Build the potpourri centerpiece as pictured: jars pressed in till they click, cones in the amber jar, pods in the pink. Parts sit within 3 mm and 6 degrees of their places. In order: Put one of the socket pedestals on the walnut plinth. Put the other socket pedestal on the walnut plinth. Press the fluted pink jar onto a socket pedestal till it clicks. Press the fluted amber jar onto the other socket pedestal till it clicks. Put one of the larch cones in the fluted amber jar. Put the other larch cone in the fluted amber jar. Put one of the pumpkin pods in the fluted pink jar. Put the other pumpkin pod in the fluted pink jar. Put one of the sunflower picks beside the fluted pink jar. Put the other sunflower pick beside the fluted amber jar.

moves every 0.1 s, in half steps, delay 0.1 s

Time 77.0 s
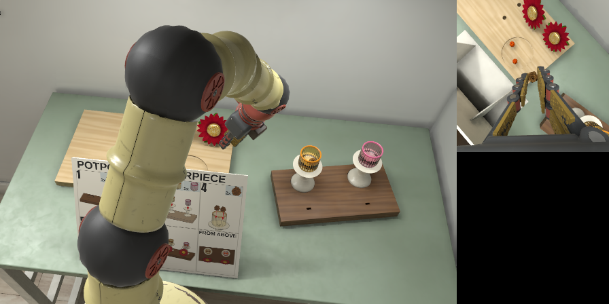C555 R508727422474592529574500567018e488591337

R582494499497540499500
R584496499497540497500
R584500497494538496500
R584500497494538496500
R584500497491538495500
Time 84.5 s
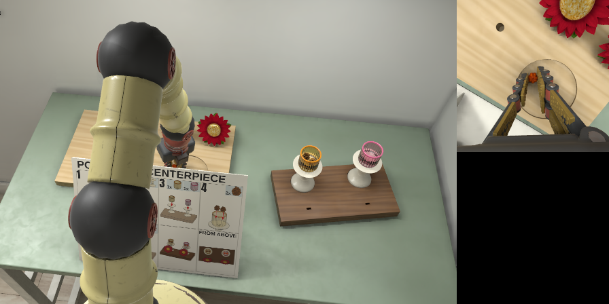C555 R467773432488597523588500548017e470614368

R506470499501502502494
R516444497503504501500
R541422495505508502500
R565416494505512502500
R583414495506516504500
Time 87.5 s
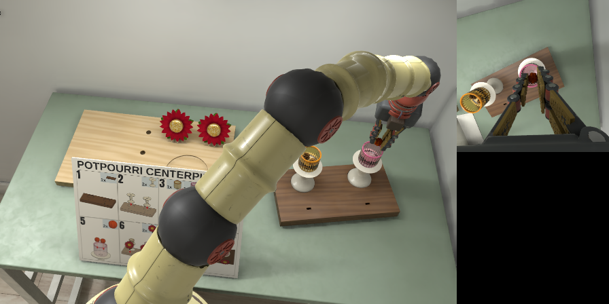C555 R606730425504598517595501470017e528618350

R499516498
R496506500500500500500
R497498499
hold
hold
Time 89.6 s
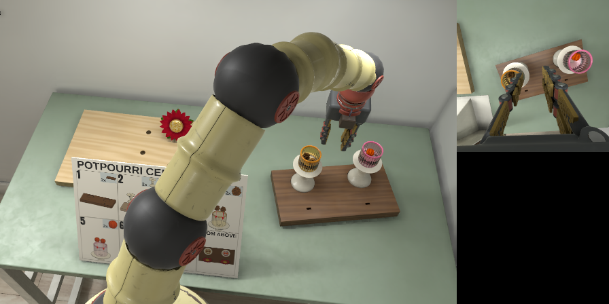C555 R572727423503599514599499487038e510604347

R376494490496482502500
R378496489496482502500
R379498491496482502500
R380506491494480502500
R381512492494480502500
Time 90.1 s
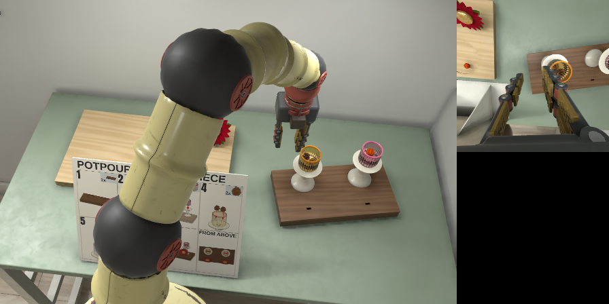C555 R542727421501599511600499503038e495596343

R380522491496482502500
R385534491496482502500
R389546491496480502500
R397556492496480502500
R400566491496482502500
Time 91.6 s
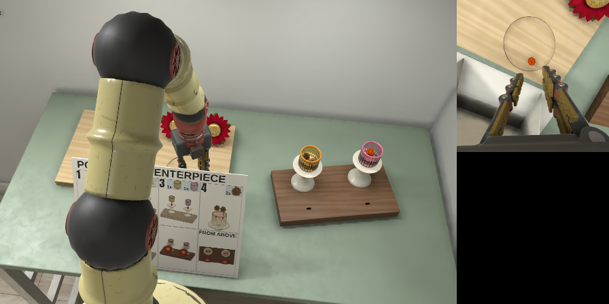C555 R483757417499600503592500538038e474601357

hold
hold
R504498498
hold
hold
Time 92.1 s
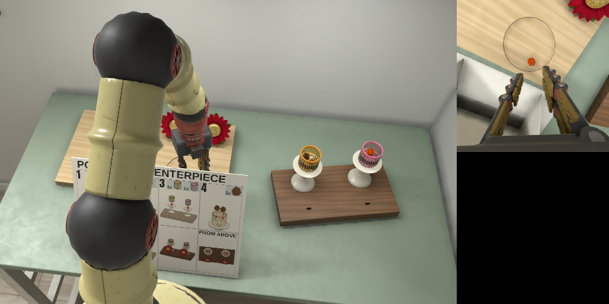C555 R483757418499600503592500538038e474601357

hold
R491522510505500502500
R485548522508500503500
R485564520506500504500
R491558515505502502500
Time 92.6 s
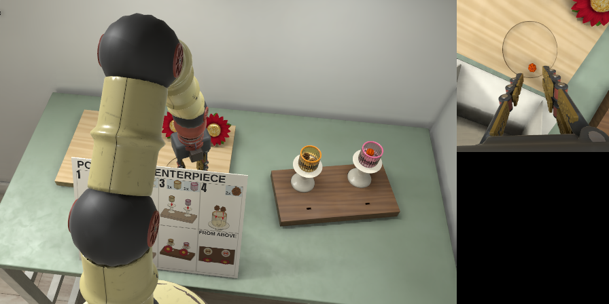C555 R481764420497600506592500538038e474605360

R497546503
R499530498
R501514497
hold
R501498497
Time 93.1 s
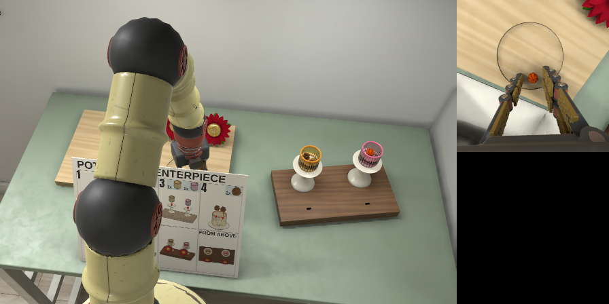C555 R480773422497600508593500537038e475612367

R501496497500500500474
hold
hold
hold
hold
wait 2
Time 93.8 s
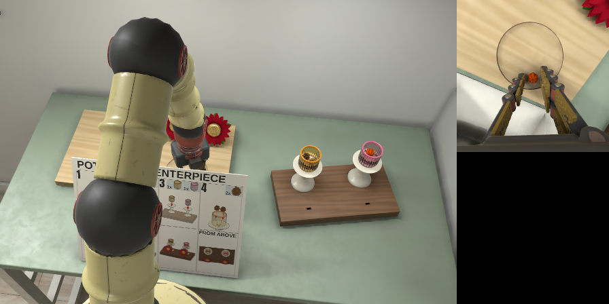C555 R480773422497600508593500537026e475612367

hold
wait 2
R501494497500500500493
R504472500503500501504
R512446503503502501500
R534426509507506501500
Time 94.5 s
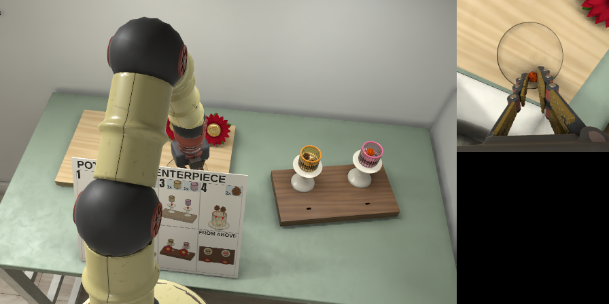C555 R480772422497600508593500537018e475611366

R554418514510510502500
R569416518511514504500
R577416521512516503500
R578416523512516503500
R577416521514516503500
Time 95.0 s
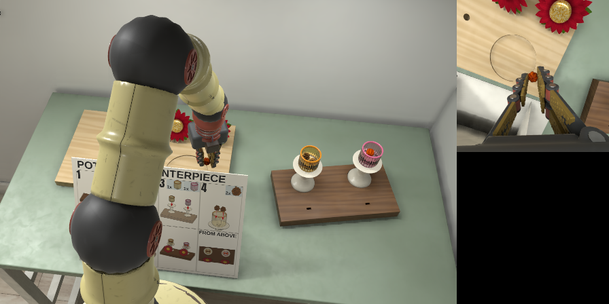C555 R494752426495598517596500529018e480600353

R579418521512516503500
R583422521512516502500
R591432520512516502500
R597442517511516500500
R603456512509518501500
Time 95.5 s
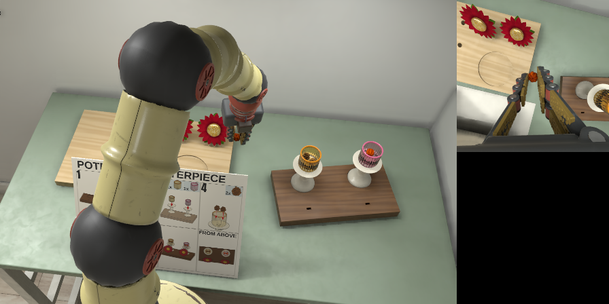C555 R514733431496596528599500515017e485594343

R606466509506518499500
R612480506504516500500
R613486506504516498500
R614496501502516499500
R612496497502516499500
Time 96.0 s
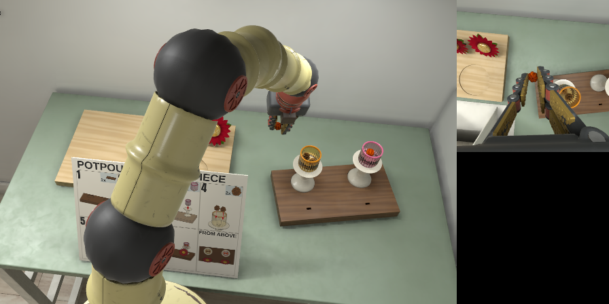C555 R542726434499594534600501501017e496596342

R611498496499516498500
R611498494497516499500
R611500489495516498500
R610502483493516499500
R611500479489516500500
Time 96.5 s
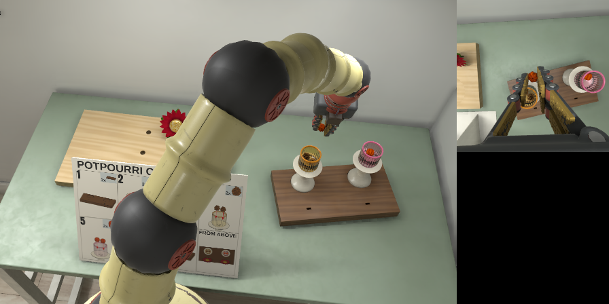C555 R571726433503595532599501487017e509603346

R609502475487516501500
R608502473487516501500
R604506473487516499500
R584508477487512499500
R556516484491508499500
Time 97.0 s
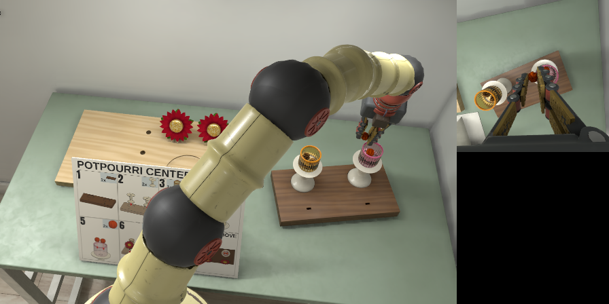C555 R599728427504598521597501474017e525615349

R528522490496506500500
R508526494
R499516498
hold
hold
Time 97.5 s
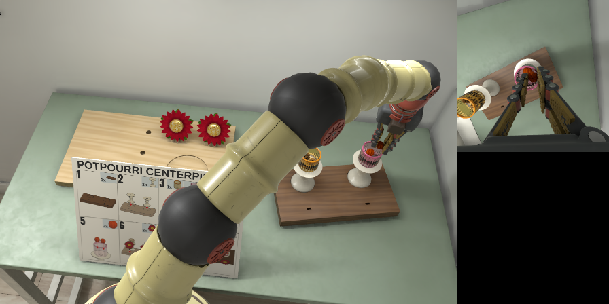C555 R607734425505598517595501469017e530622352

R497496497
hold
R494496496
R490496491
R486496488
R485496485
R488494488500500500515
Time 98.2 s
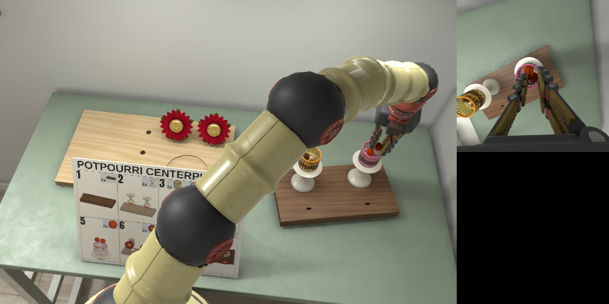C555 R606734424505598517595500469017e530620351

R492496492500500500513
hold
hold
hold
hold
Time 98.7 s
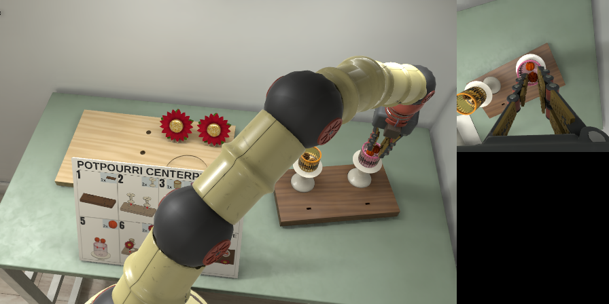C555 R605734423505598517595500469021e529619350

hold
hold
R487486495501492497491
R470470491501478497500
R443462483503458497500
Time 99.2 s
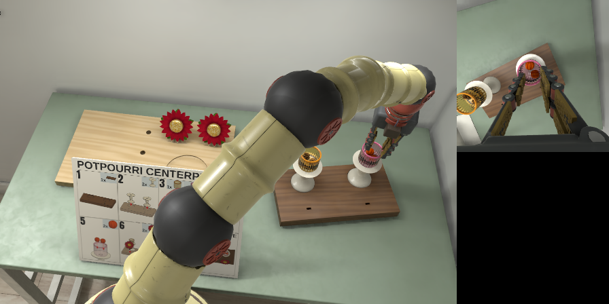C555 R604734423505598517596500471027e528618350

R415468474505436496500
R396480466506422493500
R391482464506418493500
R389484465507416495500
R392484466506416498500
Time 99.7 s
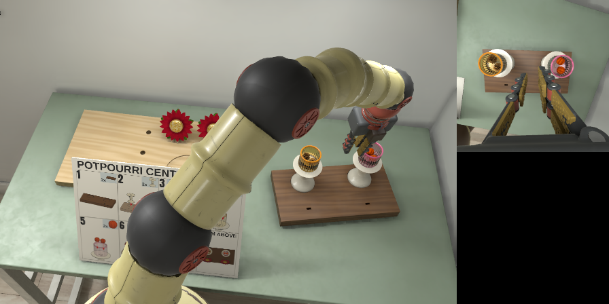C555 R584727417500598522597494524022e516605342

R391486469506416499500
R391486471507416501500
R390486478509416501500
R390486487510416502500
R390488497509416505500
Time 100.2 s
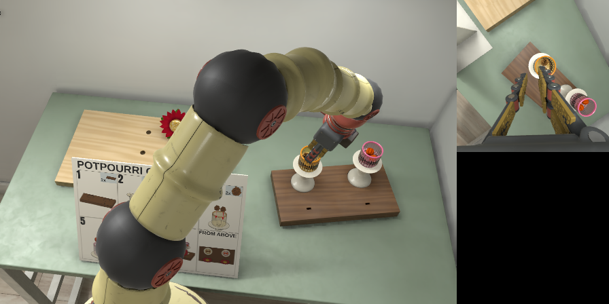C555 R557725410486596524557488582022e505597334

R390492508507416506500
R390496517508416508500
R390496523506416508500
R391494525506416508500
R391494530506416508500
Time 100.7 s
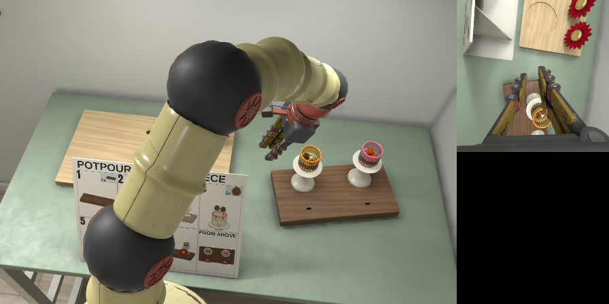C555 R530723412469594513489482598022e498596338

R391496530507416510500
R391498530505418511500
R392496531503418512500
R392496531500418511500
R392496531500416511500
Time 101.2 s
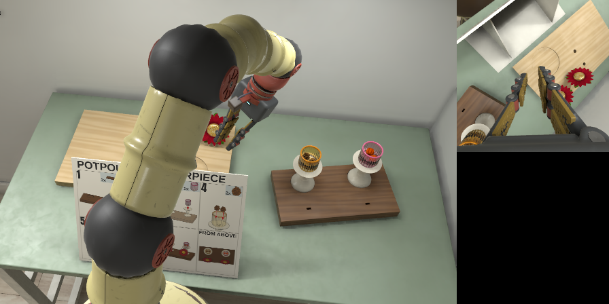C555 R503723420461591491428476565022e491599350

R393496529498416512500
R397498529498418510500
R401502534498420510500
R410508539496418511500
R419514546493418509500
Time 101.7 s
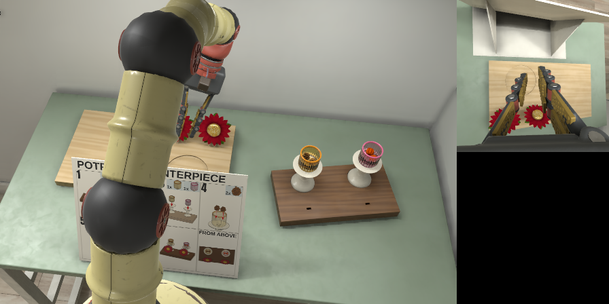C555 R476723428471588463405469502022e478607366

R432520555492418508500
R443528564494418507500
R454536570493418505500
R465544576493418503500
R477550584493418503500
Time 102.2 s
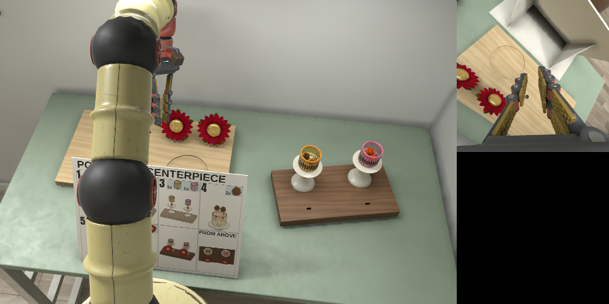C555 R459729443500584446429462441022e461626385

R484554590493418503500
R487554586492424501500
R489550576494430501500
R495542559496446500500
R505532537500468500500
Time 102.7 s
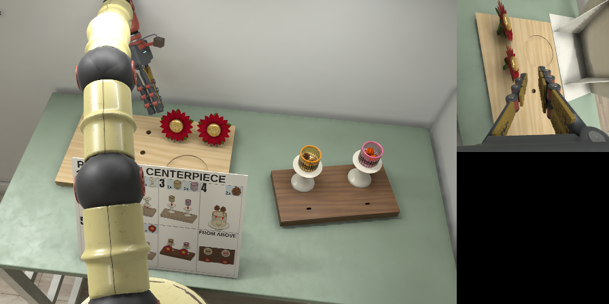C555 R453743465535580451481454413022e446654399

R509522516502486499500
hold
R506500498
hold
hold
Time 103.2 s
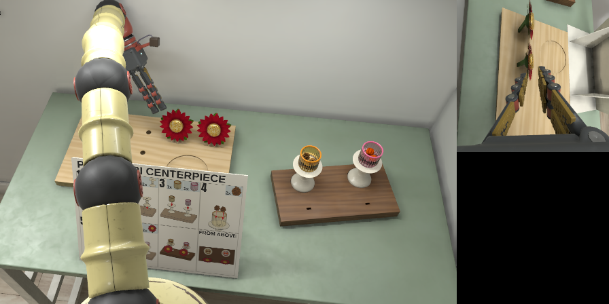C555 R454748470542579456494454411022e443662401

hold
hold
R505496496
R506494493
hold
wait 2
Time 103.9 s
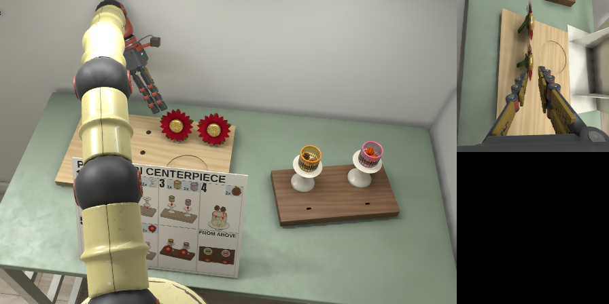C555 R454748470542579456494454411022e443661401

R508512499
R515526500
R520534496498500501500
R520528491
R520524485496498502500
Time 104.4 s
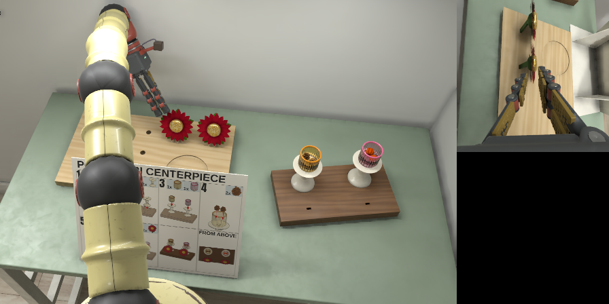C555 R456753471542579456494454412022e444664402

R519520483
R512512488498500501500
R506502493
hold
R502496495500500500478
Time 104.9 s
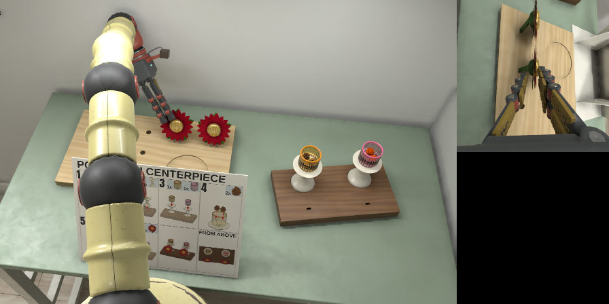C555 R459757469542579454495452413022e446665402

hold
hold
hold
hold
hold
hold
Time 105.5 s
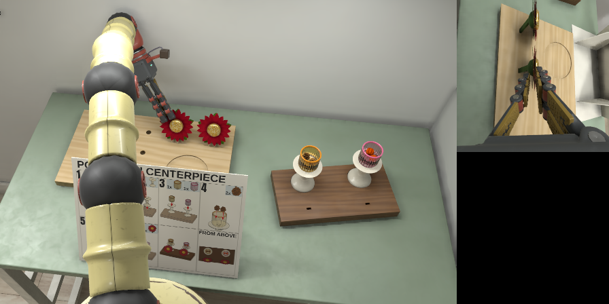C555 R460757468542578454495452413007e446665402

hold
R503494497
R502480495
R503464492
R504452483
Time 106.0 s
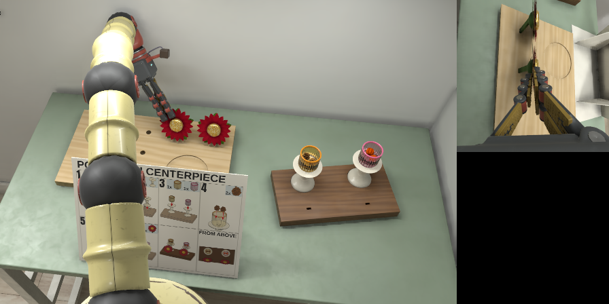C555 R460757469542578454495452413002e446664402

R509450470500498500500
R518446446
R527444421498496501500
R538442405
R549444402498496501500
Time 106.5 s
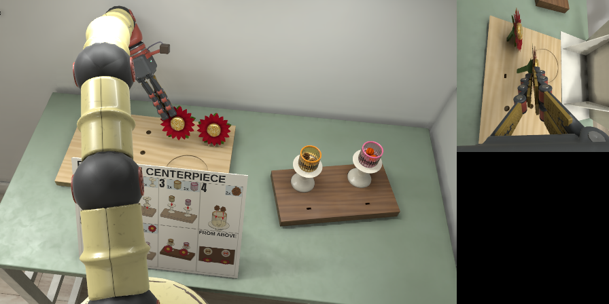C555 R462745459543579455496452412002e447645395

R565454409498496501500
R580466418498496501500
R593478427497496499500
R603486436497496499500
R607492441499496498500
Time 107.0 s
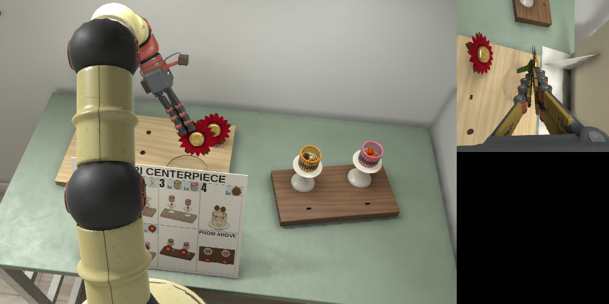C555 R479736437544579457500452412002e456622380

R609494444500496500500
R610496446500496500500
R610496448500494500500
R610498448
R610498446499496498500
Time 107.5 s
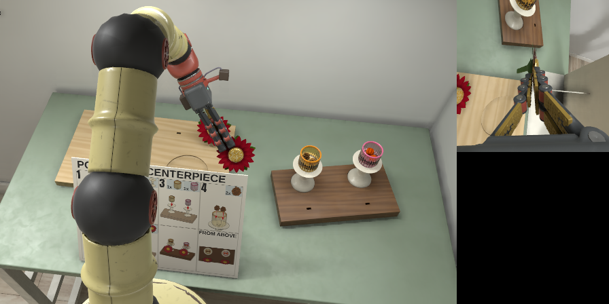C555 R506735424545579458503452413002e469613372

R612496445499494498500
R610496448499494498500
R612498452499494498500
R612500456
R614500462500496500500
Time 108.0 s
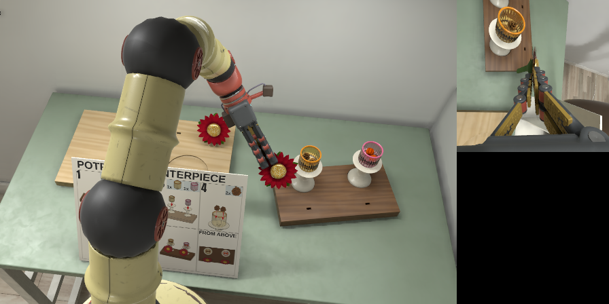C555 R534735411547578460507451413002e481609364

R617502467500494500500
R619504473499494498500
R619506479499494498500
R619506488
R619508492501494497500
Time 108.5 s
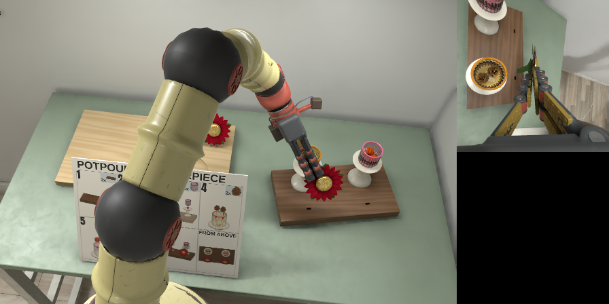C555 R563737403548578461510450414002e495611361

R619510494501494497500
R617508493499494498500
R605508496
R585508500501496497500
R553512508
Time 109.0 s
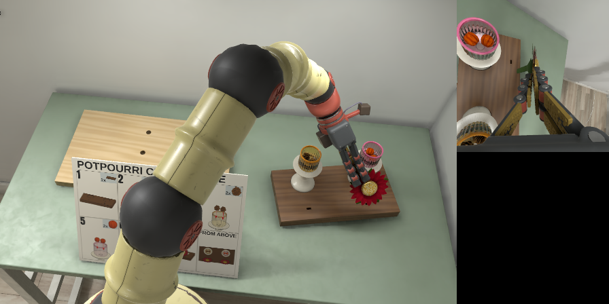C555 R592739402549578462513450414002e510619362

R524512511
R506508508
hold
R500496500
hold
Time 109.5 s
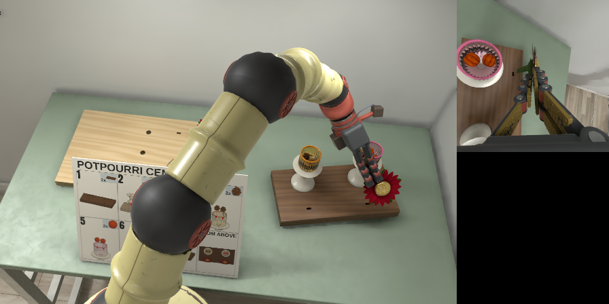C555 R599742404551578463514450414002e515623363

hold
hold
hold
R494496501
R492496501
hold
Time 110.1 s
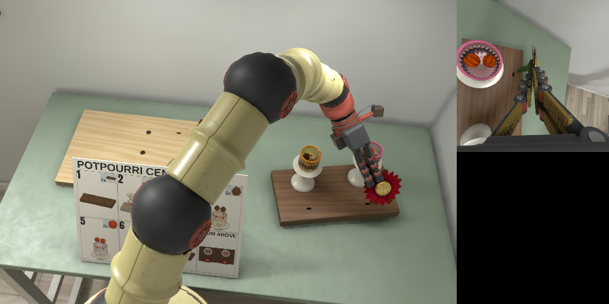C555 R599742404551578463514450414002e515623364

hold
hold
R497510499
R494524501
R493532499
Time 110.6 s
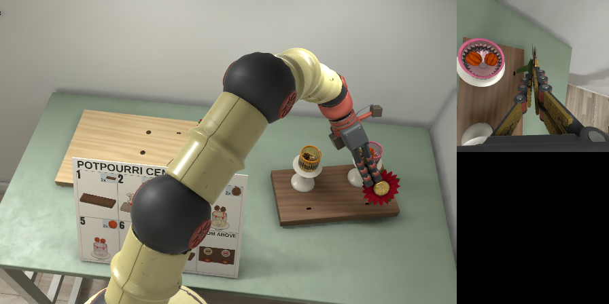C555 R599744405550578463514450414002e514623364

R494528501
R497518497
R498510494500498500500
R499506492
R499508494
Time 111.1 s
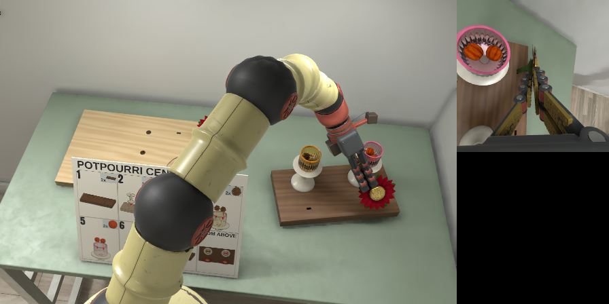C555 R598750405551578463514450414002e516627366

R498508496
R497508499
R497504499
hold
hold
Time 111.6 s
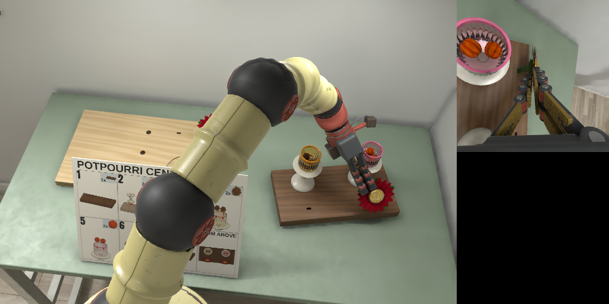C555 R598753404551578463514450415002e516629367

hold
hold
R497502499
R497508499
R497512499
R499510498500500500514
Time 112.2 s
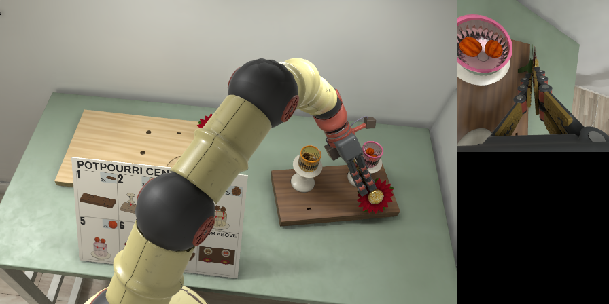C555 R598754404551578463514450414002e516629367

R499506498
hold
hold
R498500496
hold
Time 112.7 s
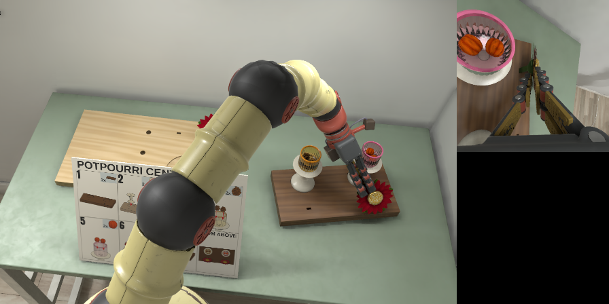C555 R598756404551578463514450415008e517631368

hold
hold
R496492500
R484476509
R472456516
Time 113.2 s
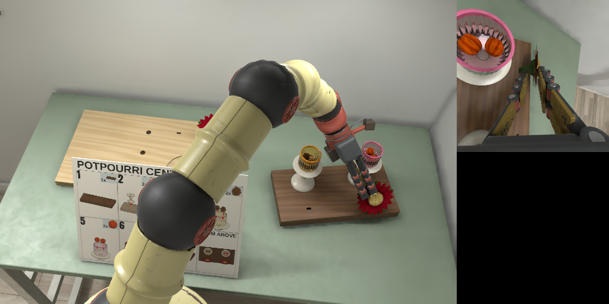C555 R598755404551578463514450415020e517630367

R462438523501502497503
R456428523
R448418527
R443410529500504500500
R429418533502506499503
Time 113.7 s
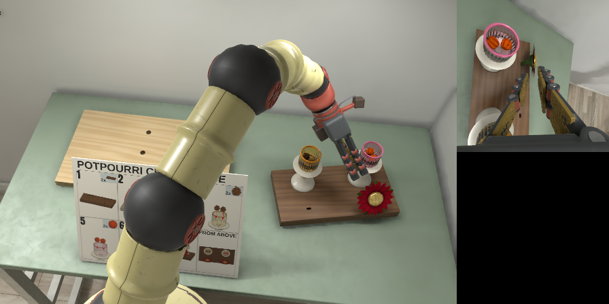C555 R588739411551578463513451414020e509622366

R418430537501506497500
R410450543
R403466548499504498500
R399482548499506498500
R397490549
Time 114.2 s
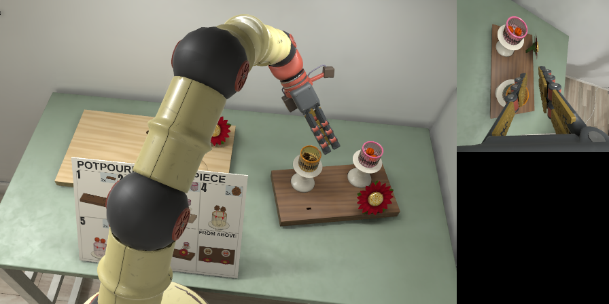C555 R566726422551577462509451413023e496615367

R397494549501504497500
R397496549502504499500
R397498549502504499500
R397498549502504499500
R397500549501504497500
